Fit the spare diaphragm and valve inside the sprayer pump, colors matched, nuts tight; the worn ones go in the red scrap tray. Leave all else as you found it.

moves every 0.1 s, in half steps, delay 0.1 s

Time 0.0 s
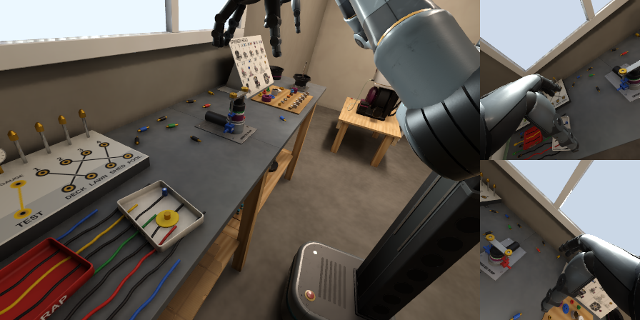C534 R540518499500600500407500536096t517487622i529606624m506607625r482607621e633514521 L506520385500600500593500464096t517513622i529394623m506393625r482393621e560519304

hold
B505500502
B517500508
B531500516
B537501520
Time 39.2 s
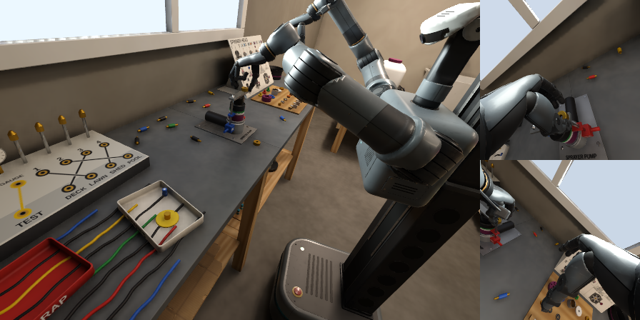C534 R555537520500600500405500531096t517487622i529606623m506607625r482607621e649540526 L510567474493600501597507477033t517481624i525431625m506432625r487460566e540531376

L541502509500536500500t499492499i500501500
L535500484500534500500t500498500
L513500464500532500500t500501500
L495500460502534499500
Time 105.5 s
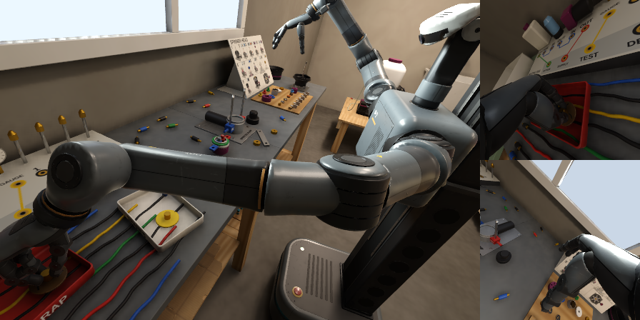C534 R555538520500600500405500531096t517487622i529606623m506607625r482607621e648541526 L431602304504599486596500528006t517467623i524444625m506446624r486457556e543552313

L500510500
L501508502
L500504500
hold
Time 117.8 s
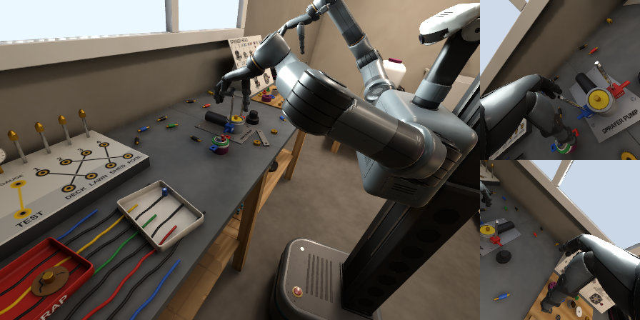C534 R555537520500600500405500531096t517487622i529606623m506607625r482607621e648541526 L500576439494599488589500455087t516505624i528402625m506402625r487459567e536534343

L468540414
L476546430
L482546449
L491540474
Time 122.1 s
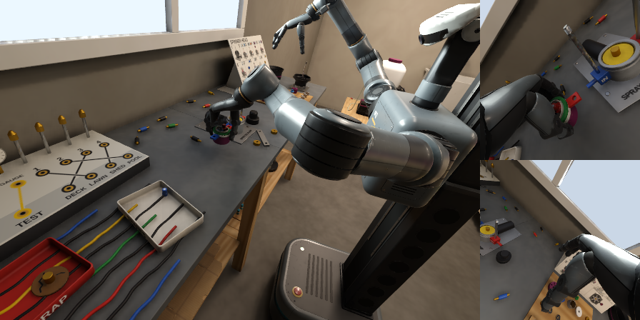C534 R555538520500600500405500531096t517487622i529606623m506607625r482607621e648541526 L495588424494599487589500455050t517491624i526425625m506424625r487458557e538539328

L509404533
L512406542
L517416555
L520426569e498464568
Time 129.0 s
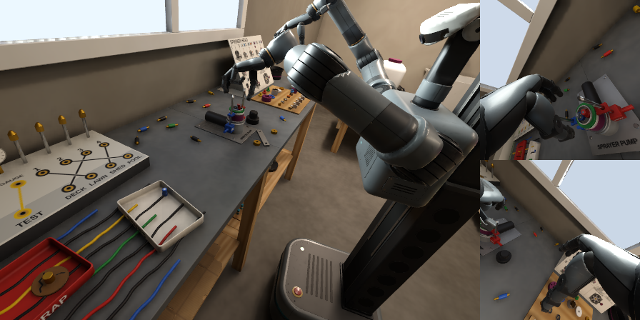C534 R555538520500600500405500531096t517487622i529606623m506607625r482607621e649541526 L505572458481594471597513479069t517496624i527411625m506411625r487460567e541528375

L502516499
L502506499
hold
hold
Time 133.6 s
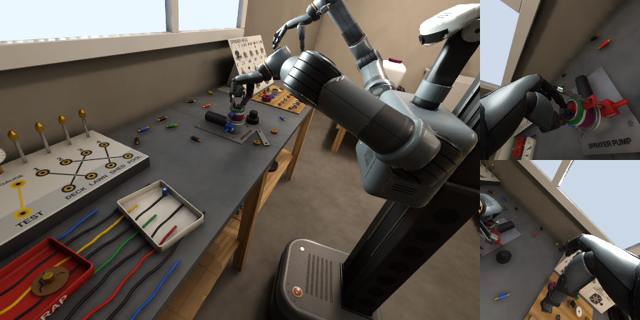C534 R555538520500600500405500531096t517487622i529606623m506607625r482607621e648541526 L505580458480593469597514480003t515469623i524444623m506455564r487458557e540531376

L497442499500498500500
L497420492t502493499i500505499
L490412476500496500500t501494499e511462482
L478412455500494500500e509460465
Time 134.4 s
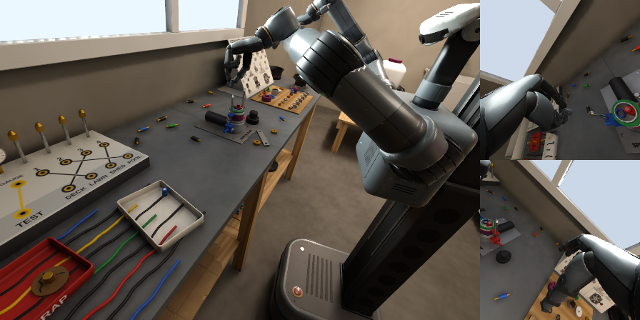C534 R555538520500600500405500531096t517487622i529606623m506607625r482607621e648541526 L496552440482593468598514487000t515467623i524444624m506455563r486457556e541521361

L453490402498492501500
L456498403498492501500
L453506402500492500500
L454510404500492500500e507510428
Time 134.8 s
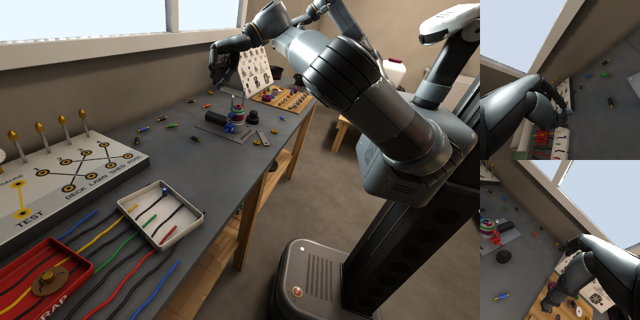C534 R555538520500600500405500531096t517487622i529606623m506607625r482607621e648541526 L486551418484593467599514492000t515467623i524445624m506455563r486457556e541522343

L454514404498490501500e511510433
L454518404498490501500e510514437
L455522406499490498500e513518439
L455522406500490500500e514518442
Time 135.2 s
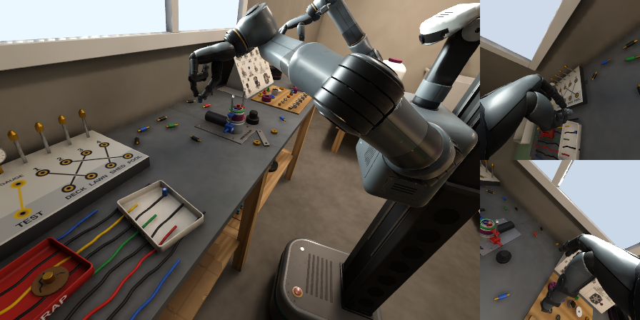C534 R555537520500600500405500531096t517487622i529606623m506607625r482607621e648541526 L476555397487593466599514499000t515467623i524445624m506455563r486457556e544525329

L455526406500492500500e515518446
L457528405500490500500e517520450
L457530405500490500500e517520456
L455530407498490501500e516518461
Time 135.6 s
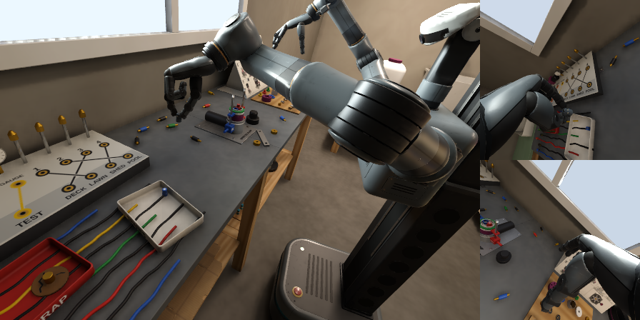C534 R555538520500600500405500531096t517487622i529606623m506607625r482607621e648541526 L467561376489593465599514507000t515467623i524445624m506455563r486457556e547529318

L455530407498490501500e515518465
L457534407500490500500e516518467
L457536407500492500500e514516472
L456536409501492502500
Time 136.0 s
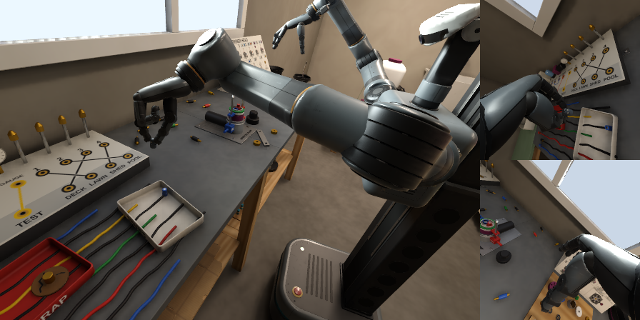C534 R555538520500600500405500531096t517487622i529606623m506607625r482607621e648541526 L457569356492593464598513514000t515467623i524445624m506455563r486457556e550533312

L456536409501492502500
L458538409500490500500
L458538409500490500500
L459540411499492503500
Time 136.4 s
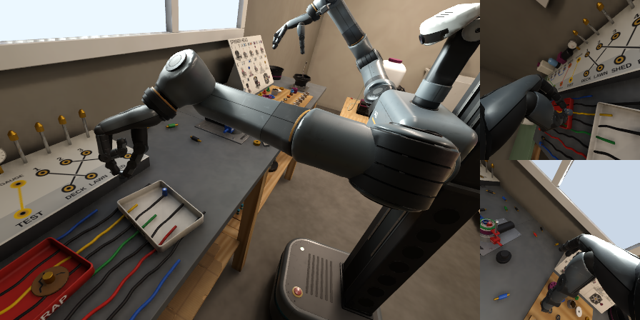C534 R555537520500600500405500531096t517487622i529606623m506607625r482607621e648541526 L448577336495593464597513521000t515467623i524445624m506455563r486457556e551537308

L459542411499494503500e497512497
L459542411500494500500i499507497
L457542411500494500500
L457546411501494502500
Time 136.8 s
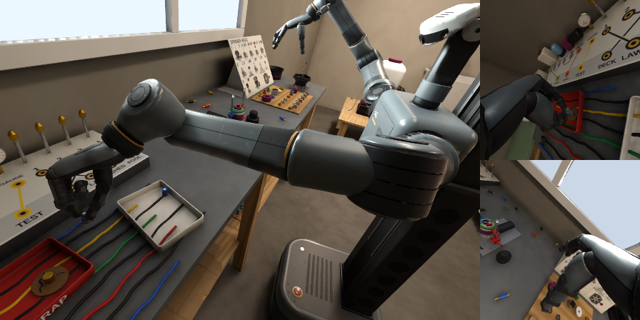C534 R555537520500600500405500531096t517487622i529606623m506607625r482607621e648541526 L438586316497593463596513525000t515467623i524445624m506455563r486457556e550541308

L460546414501494502500
L461546416500494500500
L464540428
L472534444499498503500
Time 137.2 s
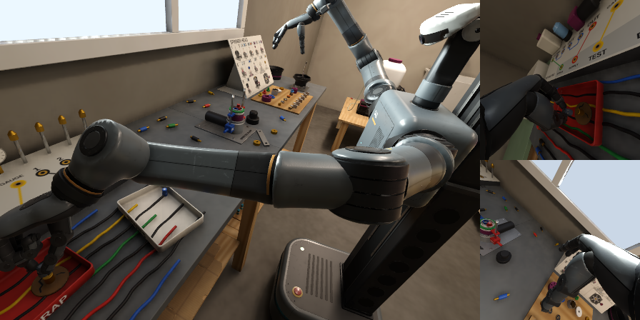C534 R555537520500600500405500531096t517487622i529606623m506607625r482607621e648541526 L430596297499593464595513529000t515467623i524445623m506455563r486457556e545548313

L481528462499498503500
L488524477
L494520487
L498516494500498500500
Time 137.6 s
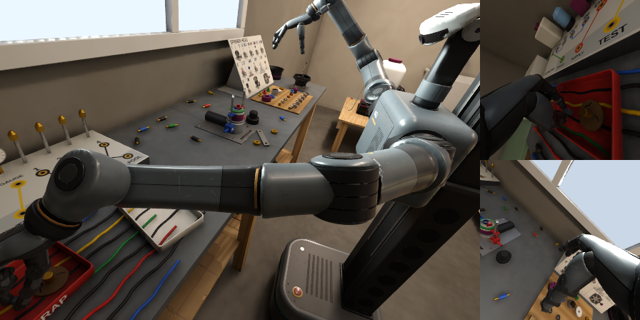C534 R555538520500600500405500531096t517487622i529606623m506607625r482607621e648541526 L427601291498593463594514530000t515467623i524445623m506455563r486457556e542553316

L500508500
L501504502
hold
hold
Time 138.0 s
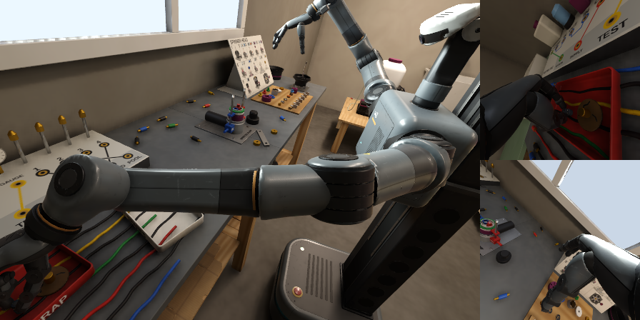C534 R555538520500600500405500531096t517487622i529606623m506607625r482607621e648541526 L427602291498593463594514531000t515467623i524445623m506455563r486457556e541553316

L500502500t502495499i500505498
L500500500t501499500i500501500
Lt500501500i500499500
Lt500501500i500499500
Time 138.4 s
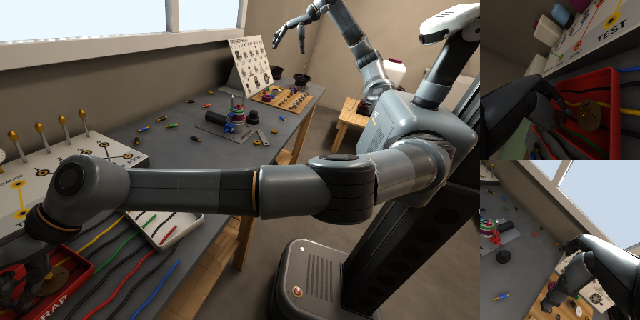C534 R555538520500600500405500531096t517487622i529606623m506607625r482607621e648541526 L427602291498593463594514531002t515467623i524444624m506455563r486457556e542553316

Lt500502500i500498500
L499498498t500503500i500497500e501494502
L500482500t501506500i501492500m500501502r500501502e503486501
L501464504501502502500t501511500i501486501m500500506r500501505
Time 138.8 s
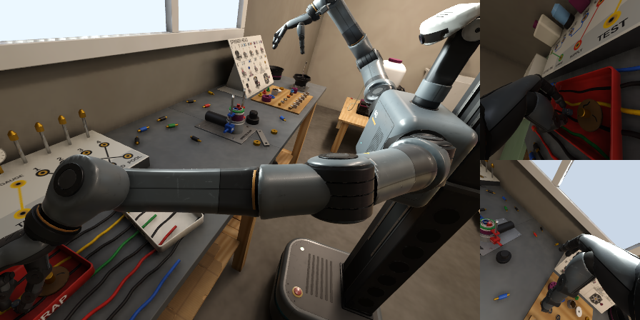C534 R555537520500600500405500531096t517487622i529606623m506607625r482607621e649540526 L427601291498593463594514531007t515471623i525440624m506455564r486458556e542552316

L511456519500508500500t502509500m500500506r500500506
L522454539500512500500i501492501m500500506r500501505
L534456562500518500500m500500505r500501505
L544464580500524500500i500498500m500501505r500501504
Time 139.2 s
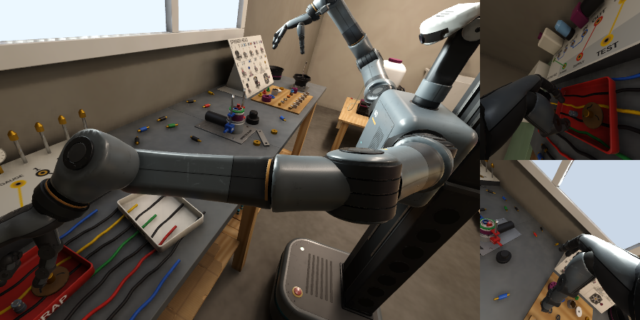C534 R555538520500600500405500531096t517487622i529606623m506607625r482607621e649540526 L431592299495593463596514522021t516479623i526428625m506456571r487459563e547545309

L550472589502530499500t500501501r500501503
L550478591502534499500m500500502e543476464
L550484591501536497500e539478472
L550488591501536497500e534486476
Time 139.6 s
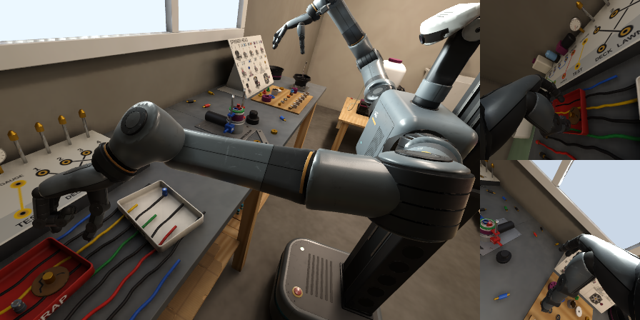C534 R555538520500600500405500531096t517487622i529606623m506607625r482607621e648541526 L442587319486593466599514498023t516481624i526427625m506456575r487460566e557540301

L550492589502534499500e529490479
L550496589502534499500
L550502591499536498500
L553506592499536498500
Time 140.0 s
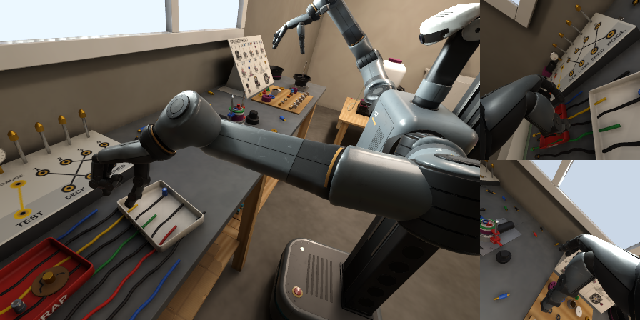C534 R555537520500600500405500531096t517487622i529606623m506607625r482607621e648541526 L452585339477593470595514472023t516480624i526427625m506456575r487460566e563539297

L550512591502532499500
L548518585502526499500
L539528569501520497500
L528534552501514497500
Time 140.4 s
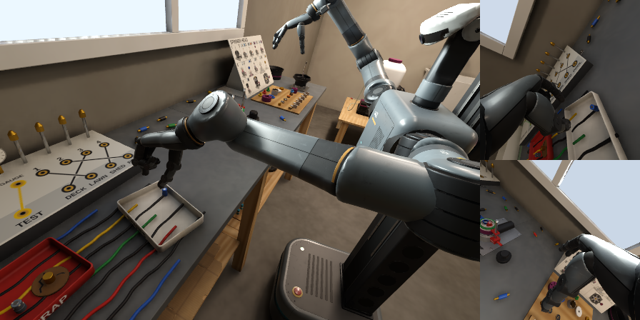C534 R555538520500600500405500531096t517487622i529606623m506607625r482607621e648541526 L462589357472593475588514454023t516480624i526427625m506456575r487460566e564539296

L514534527502508499500
L505530509500504500500
L503518501500502500500
hold
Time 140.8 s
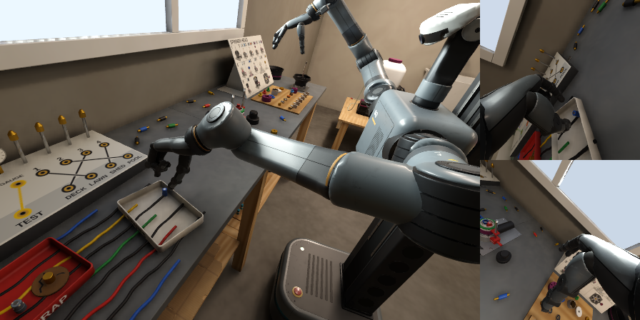C534 R555538520500600500405500531096t517487622i529606623m506607625r482607621e649541526 L464595361471593477586514450023t516480624i526427625m506456575r487460566e563540297

L499500498
hold
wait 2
L498506501t500494500i499505500
L498512501i499509500
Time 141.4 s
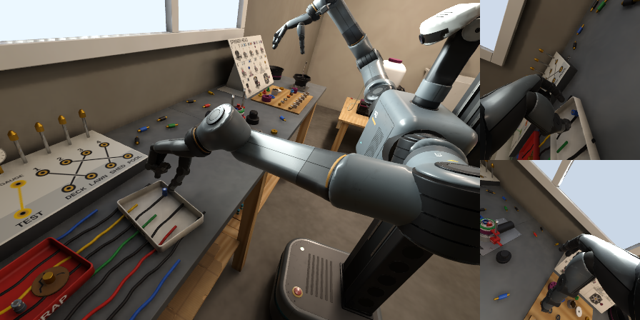C534 R555538520500600500405500531096t517487622i529606623m506607625r482607621e648541526 L464596360471593477586514450021t516479624i526428625m506456575r487460566e563541297

L499514503t500494500i499504500
L497514503t500495500i499505500
L498516501t501496499i500502499
L500518500t501493498i500507498m500500497r500500498e497498503
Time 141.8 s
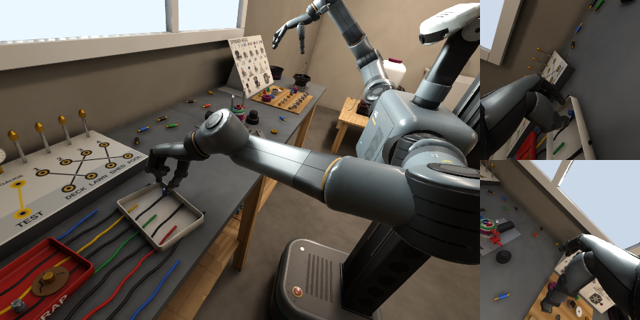C534 R555538520500600500405500531096t517487622i529606623m506607625r482607621e649541526 L463599361471593477586514450011t517472624i525435625m506456575r487460566e562542297

L500516500t500499500i500501500m500500499r500500501
L500512500t500497500i500503500r500499500
L502510499t500494499i499505499m500500497r500500498
L500506500502502499500t499500500i500499500m500500501r500500501
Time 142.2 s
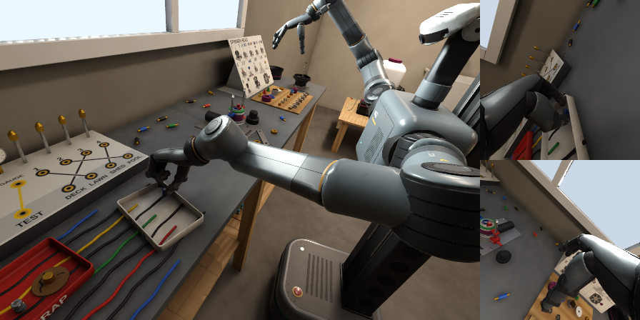C534 R555538520500600500405500531096t517487622i529606623m506607625r482607621e648541526 L463602361471593477586514450004t517468623i525439624m506456573r487459566e561541297

L500504500t500503500i500497501
L499502498500500500500t500505501i500495502m500500503r500500502
Li500498501
hold
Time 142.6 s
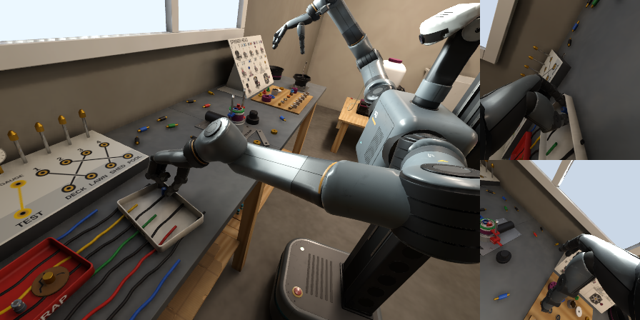C534 R555538520500600500405500531096t517487622i529606623m506607625r482607621e648541526 L463603361471593478585514450009t517471624i525436625m506456575r487460567e561542297

Lt500497500i500504500
Lt500494500i499506500
hold
Lt500495500i499506500
Lt500496500i499506500
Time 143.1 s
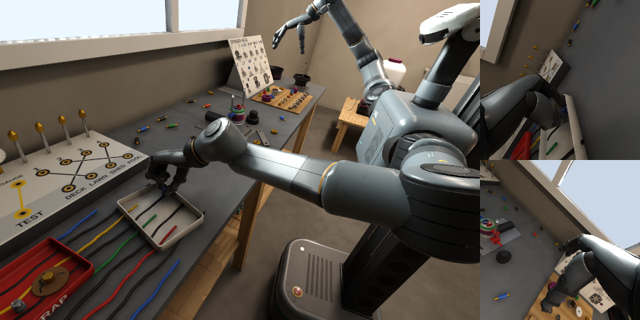C534 R555538520500600500405500531096t517487622i529606623m506607625r482607621e648541526 L463603361471593477585514450001t517466624i525441626m506456575r487460567e561542297

Lt501498499i500504498
Lt501494498i499507497m500500497r500500498
Lt502491497i500509496r500500497
Lm500500497
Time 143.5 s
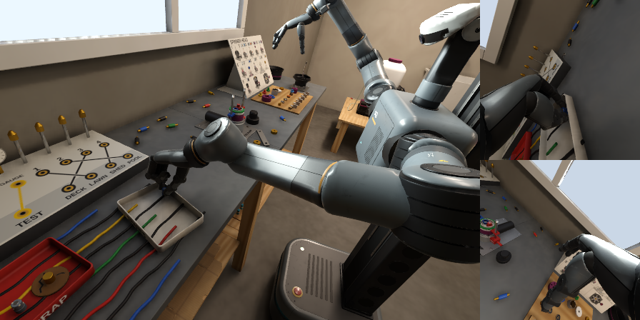C534 R555538520500600500405500531096t517487622i529606623m506607625r482607621e648541526 L463603361471593477585514450000t516466623i524443625m506456573r487460565e561542297

Lt502490497m500500497r500500497
Li499509497m500500497r500500497
Lm500500497r500500497
Lm500500497r500500497
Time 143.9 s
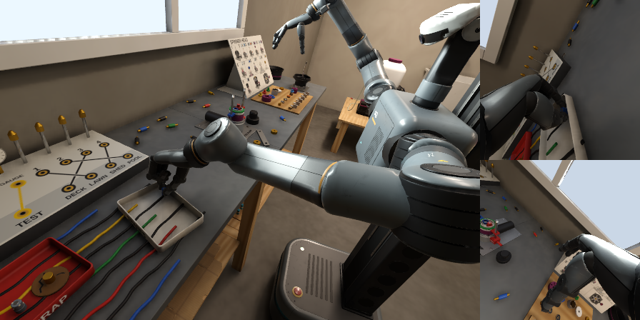C534 R555538520500600500405500531096t517487622i529606623m506607625r482607621e648541526 L463603361471593477585514450000t516465623i524443625m506456569r487460562e561542297

L500496500
L500480500m500500497r500499497
L500462500
L501444504t503492498i499510496m500500497r500499498
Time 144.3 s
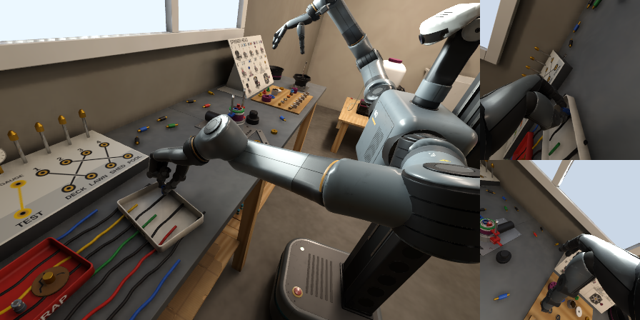C534 R555538520500600500405500531096t517487622i529606623m506607625r482607621e648541526 L463599361471593478585514450000t516465623i524443625m506456566r487459558e562541297

L506432513500498500500
L514426533500496500500m500499498r500499499
L523428555497494499500
L529432572497494499500
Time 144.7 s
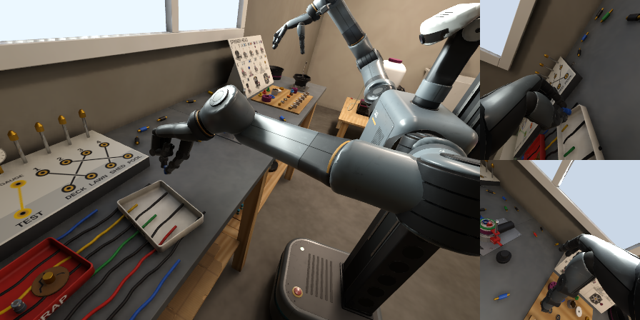C534 R555537520500600500405500531096t517487622i529606623m506607625r482607621e648541526 L466584367472593477587514452000t516465623i524444625m506455564r487458557e561537299

L534438581500494500500e473476533
L536446585500492500500e468474541
L536448587500490500500e462476549
L538454591500490500500e460476556
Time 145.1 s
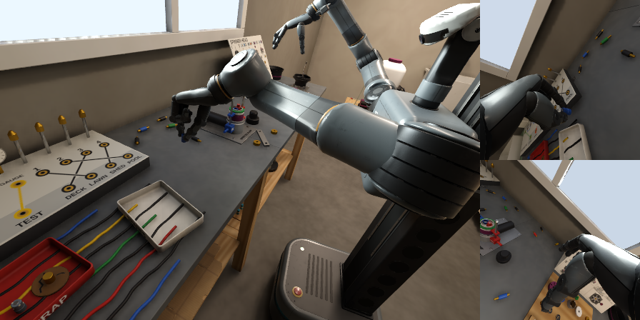C534 R555537520500600500405500531096t517487622i529606623m506607625r482607621e649541526 L474571386474593475589514457000t516465623i524444625m506455563r487458557e554532308

L538458593500490500500e462476562
L538462593500492500500e465474569
L540464592500492500500
L541468594500490500500
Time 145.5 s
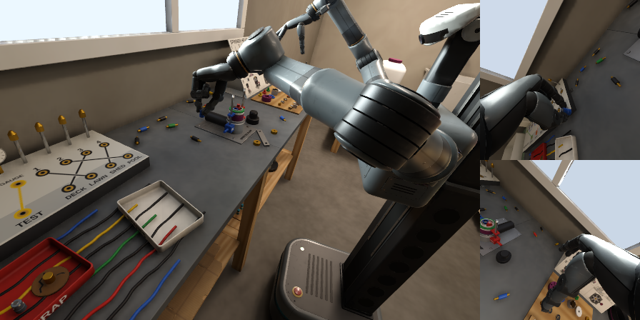C534 R555538520500600500405500531096t517487622i529606623m506607625r482607621e648541526 L483563406475593473592514463000t516465623i524444625m506455563r487458557e546527322

L541472596500490500500
L540478598500490500500e479476594
L540482598500490500500e487476598
L542488598500492500500e494482599
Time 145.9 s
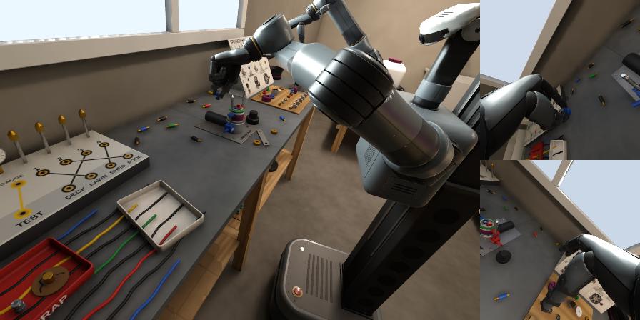C534 R555538520500600500405500531096t517487622i529606623m506607625r482607621e649540526 L492557427478593471595514471000t516465623i524444625m506455563r487458557e541522343

L542494598500492500500e499488602
L541506596501492502500e504496602
L541520594501492502500e508502597
L534540581500494500500
